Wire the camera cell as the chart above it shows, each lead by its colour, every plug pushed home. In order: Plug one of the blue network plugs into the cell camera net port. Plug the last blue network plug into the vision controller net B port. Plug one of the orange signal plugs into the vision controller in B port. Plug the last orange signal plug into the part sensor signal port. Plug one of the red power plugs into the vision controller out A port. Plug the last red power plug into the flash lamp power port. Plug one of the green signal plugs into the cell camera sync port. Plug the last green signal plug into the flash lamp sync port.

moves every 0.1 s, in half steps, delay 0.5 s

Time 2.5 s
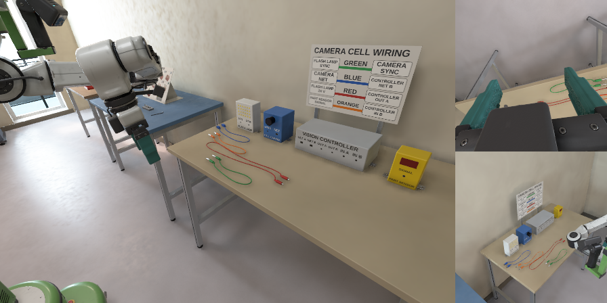C531 R442579377516599504444505583094e422540454

hold
B501499500
B503496501
B507493502
B510490503
B513486504
B517482505
B520479506
B522476507
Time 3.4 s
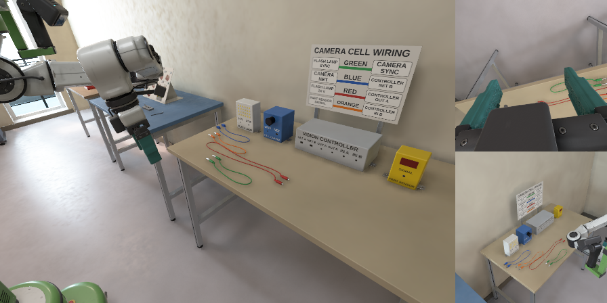C531 R444579377516599504444505583094e423540454

B525473508
B528470509
B531468509
B533466509
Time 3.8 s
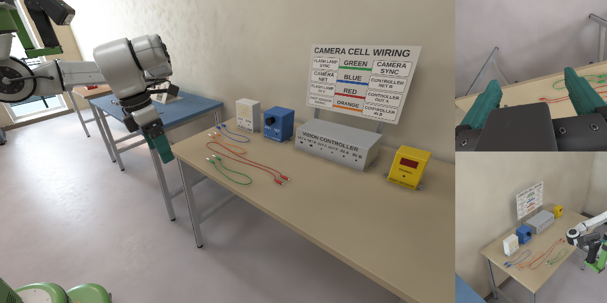C531 R453579377516599504443505582094e430540454

R500500500 B534463510
B536461511
B538460512
B539459512
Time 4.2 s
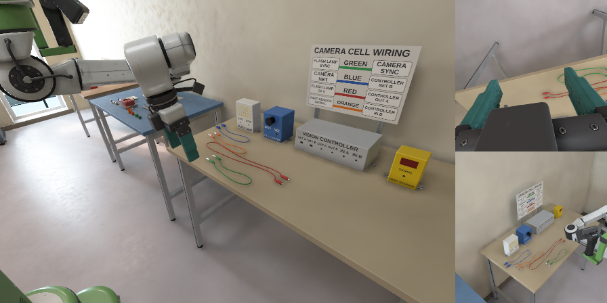C531 R468579377516599505441505581094e443540453

B539459512
B540458512
B541457512
B540458512
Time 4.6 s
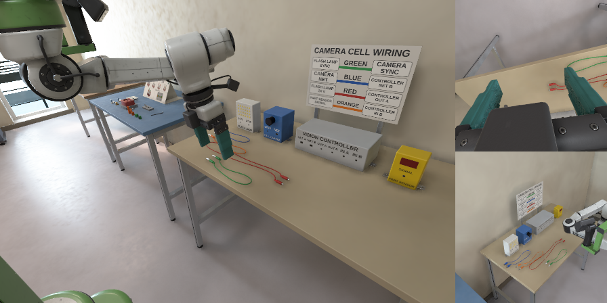C531 R489579377516599505439505579094e461540452

B539458512
B539459512
B538460511
B537461511
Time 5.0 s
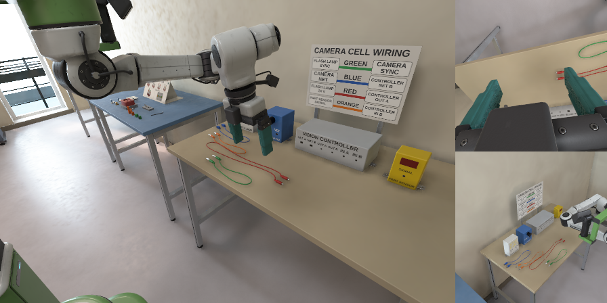C531 R513579378515599506436506576094e482540452

B536462511
B534464510
B531467509
B529469509
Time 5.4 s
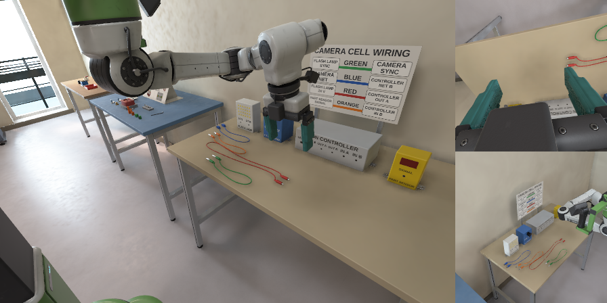C531 R537579380515599506433505574094e503540453

B527472508
B524475507
B521478506
B518481505
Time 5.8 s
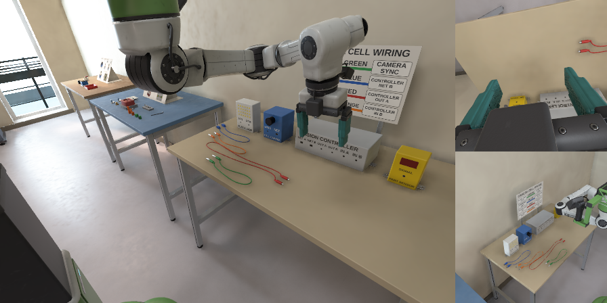C531 R558579382515599507431505572094e522540455

B515484505
B511487504
B508491502
B505495501
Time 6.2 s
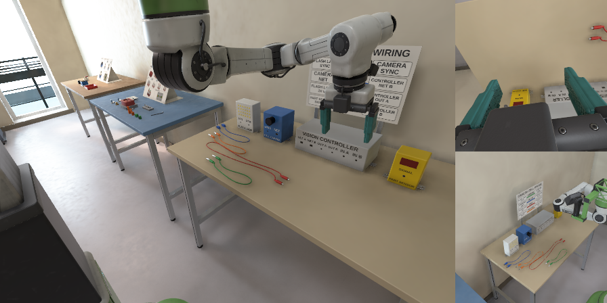C531 R573579385515599507429505570094e536540456

hold
hold
hold
hold
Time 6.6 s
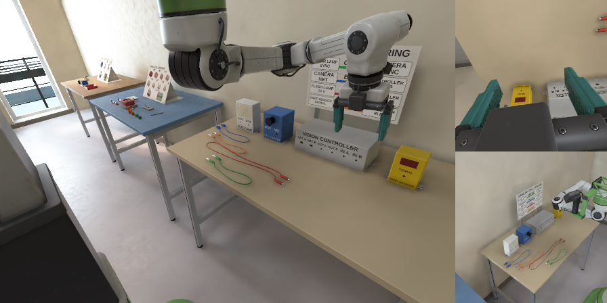C531 R581579386515599507428505569094e544540457

B499501500
B496508500
B491518500
B487528500
B484534500
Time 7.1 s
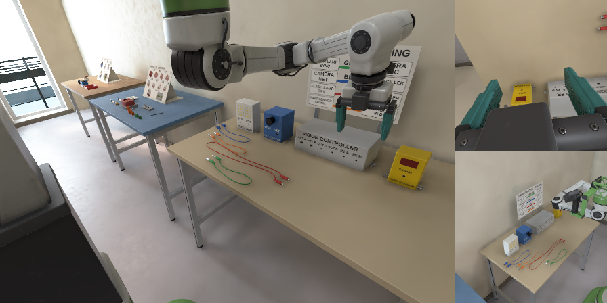C531 R582579386515599507428505569094e546540457

B483537500
B483536500
B485531500
B489522501
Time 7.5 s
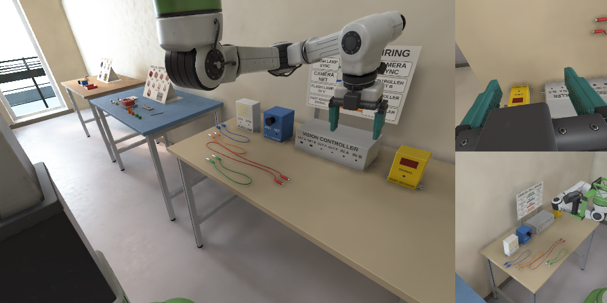C531 R576579388514599507428505569094e542540458

B494512500
hold
hold
hold
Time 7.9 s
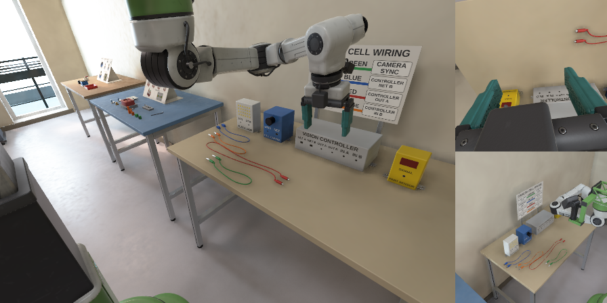C531 R560579395515599507428506569094e526540465

hold
hold
R491504515498488502460e487488511
R481508530496476504460e471474527
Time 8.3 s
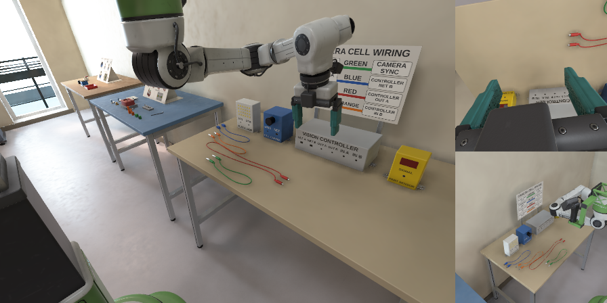C531 R556579396515599507428506569094e519540467

R472510543494468505460e452462543
R468512545492464505460e446454542
R467514550492462505460e438462545
R467512550492462505460e438490539
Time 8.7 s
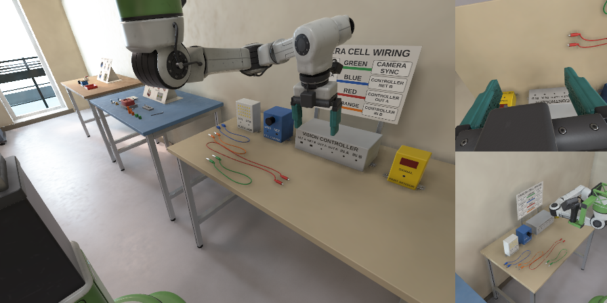C531 R555579396514599507427505569094e519540467

R467512550490462505462e433514535
R469512549490462505500e429520535
R469516549492460503500
R469514549492460503500
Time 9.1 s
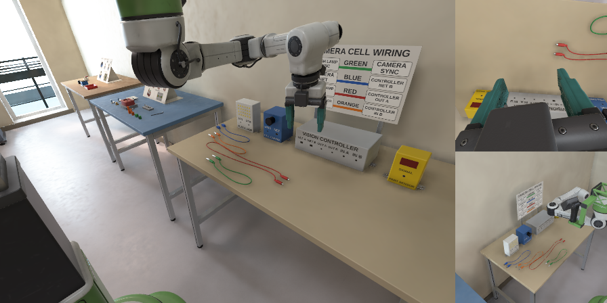C531 R550581405509599506413505549070e511533475

R469512549490462503500
R469514547490462501500
R471514549492462501500
R471512549492462501500
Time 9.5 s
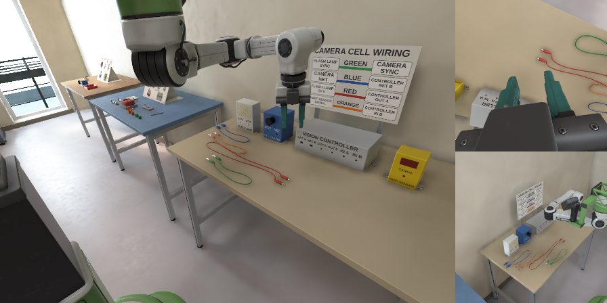C531 R543584416505600502403504523034e497533483

R471512549492460499500e418518508
R469514549494460499500e416516507
R469514551494460499500e420516500
R471514551494462499500
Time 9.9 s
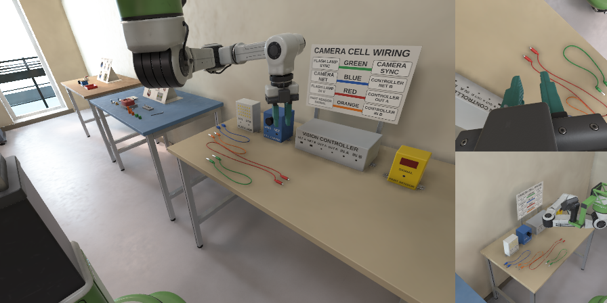C531 R537587427504600496400504494028e481539488

R471512551494462499500
R471512551496460498500
R471514551496460498500
R471514551496460498500
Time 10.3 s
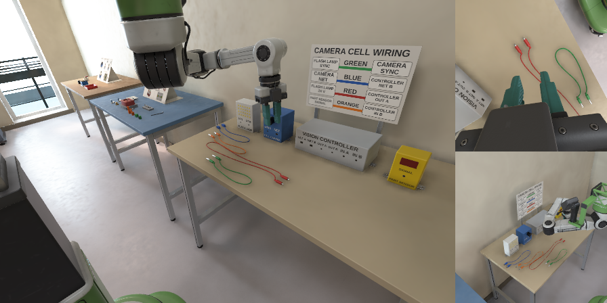C531 R531590437506599492406503466028e464543491

R471514553498460498500
R469512553498460498500
R469514553498462498500e442508480
R469514553500462498500e446506479
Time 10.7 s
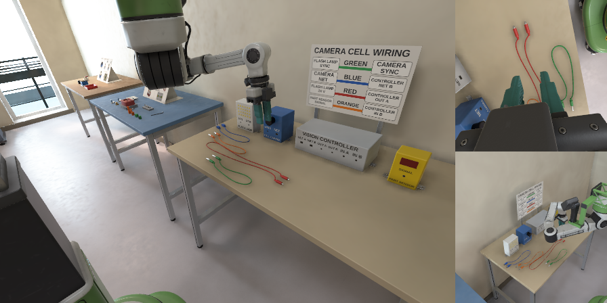C531 R525593448510599490420502440028e448547490

R469514553500460500500e452506481
R469514553500460500500
R469512553500460500500
R469512553500460500500
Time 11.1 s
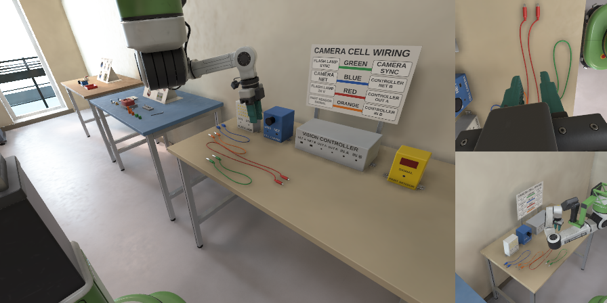C531 R519596460514599491441501420028e434551486

R469514553500460500500
R469514553500460500500
R470514555500460500500
R470514555500460500500e474502485
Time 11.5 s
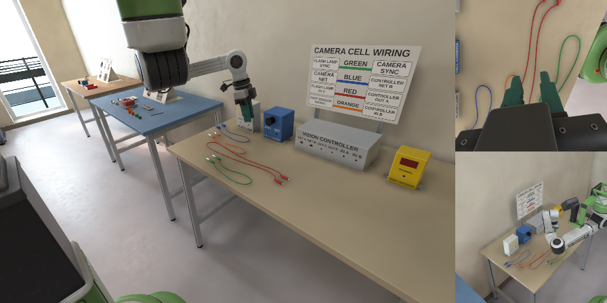C531 R513599471517598495466501406028e423553482

R469514553500460500500
R469512553500460498500e482520480
R469512553500460498500e482528478
R467514554502460498500
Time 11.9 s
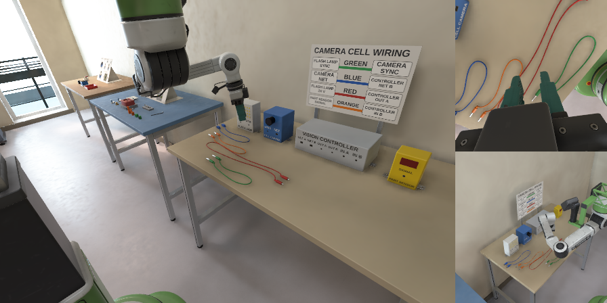C531 R507602483517598500495501400028e416555478

R469514553502460498500
R470514555502460498500
R470512555502462498500
R469512553502462496500
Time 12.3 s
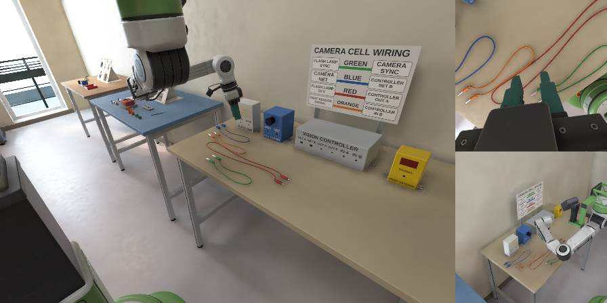C531 R501605494518598504524500403028e411557474

R467512554504460496500
R467514554504460498500e493506493
R470514555504460498500e498504496
R470512555506460497500e497506494
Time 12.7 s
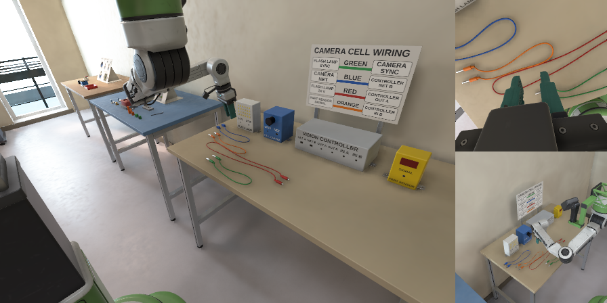C531 R495608506517598510551500414028e408561471

R467512554506460495500e499508494
R467512554506462497500
R467514554508462497500
R469512553508460497500
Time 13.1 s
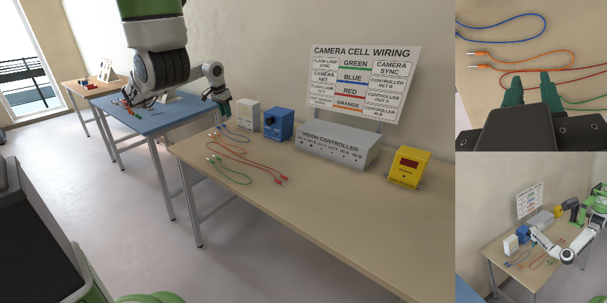C531 R488611518516597517573500432028e407563469

R467512554508460497500
R467512554508460499500
R467512554508462499500e511500509
R465512554508462499500e513496513
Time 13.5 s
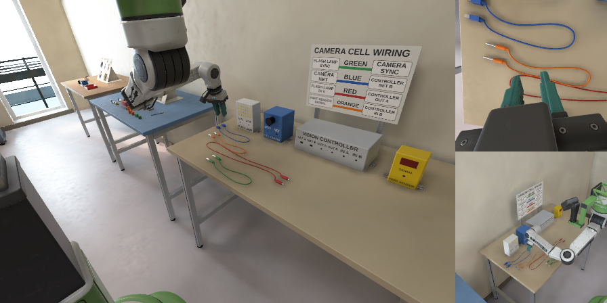C531 R482614529512596524589500455028e407565468

R463512554508460501500
R465512552508460501500
R467512552508460501500
R467512550506462501500
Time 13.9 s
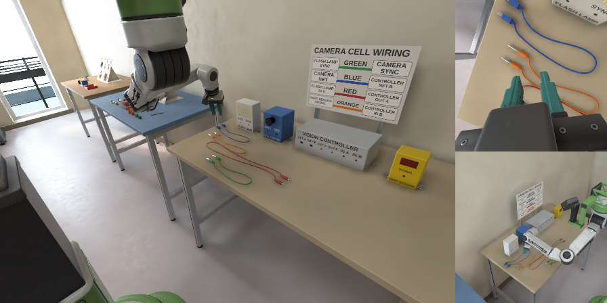C531 R475617541506595532599500483028e409567468

R472510543506468501500
R477508533506476501500
R488504519504486502500
R497500506
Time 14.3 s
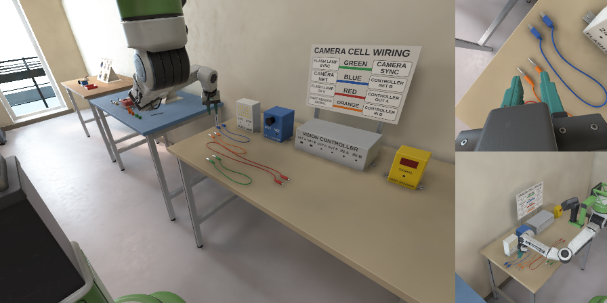C531 R468620552496593537599500511028e412567471

hold
R498498498500500500500
R500500500
hold
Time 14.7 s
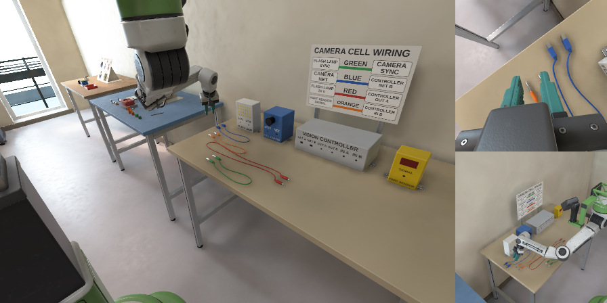C531 R463622561487591539595500532028e417567474

R509508507
R522522520e528496517
R540532536
R553534551
R558540554502500500500
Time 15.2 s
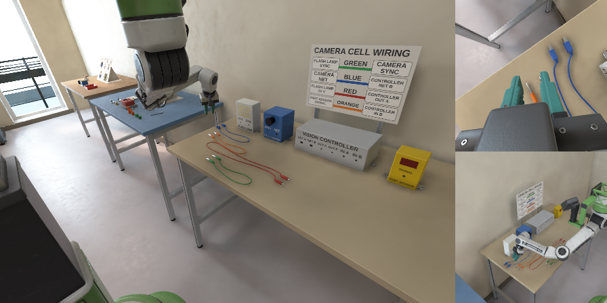C531 R462622561486591539594500533028e418566474

R558552552
R547554543
R533548531
R520532518
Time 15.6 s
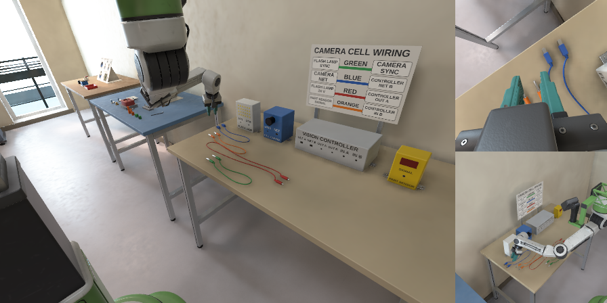C531 R467626565486591539594500533028e424566477

hold
hold
hold
R500500500
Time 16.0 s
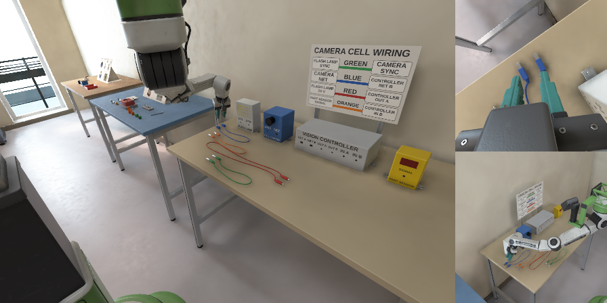C531 R478636576486591539594500533028e444565483

hold
hold
hold
hold
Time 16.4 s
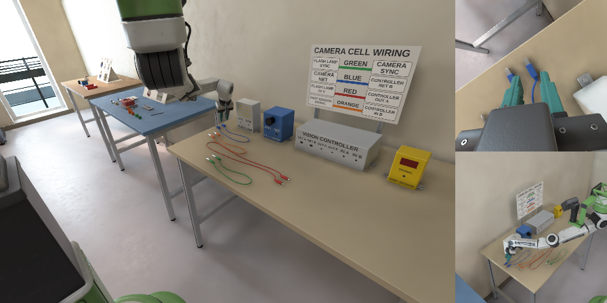C531 R481640578486591539594500533028e451565484

R498498500
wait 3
R497516508
R495536515
R497548512
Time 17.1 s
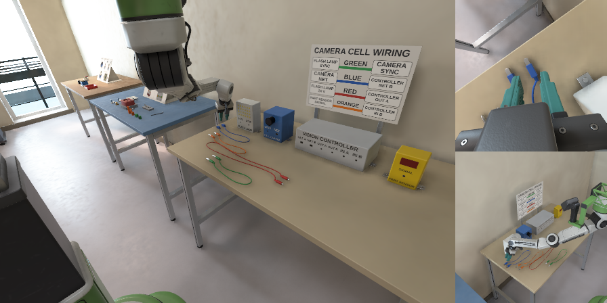C531 R481640578486591539594500533028e451565484

R499544510502500502472
R501528508
R503514506502500500500e526492501
R498512500e496504498
R494516497500500500500
